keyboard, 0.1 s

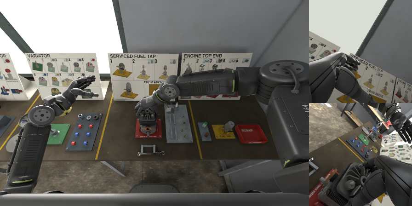R -32 508 321, -1 100 4, -100 -1 0, 81, tips 12 -12 103, 17 90 104, 4 90 105, -10 90 102, -23 88 86. L -255 377 376, 90 22 38, 35 17 -92, 81, tips 13 10 103, 18 -89 104, 3 -89 105, -11 -90 102, -24 -88 86. Base. Head 0 53. Camera 676, 0 80 60, 100 0 0

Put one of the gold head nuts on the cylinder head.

R> r4
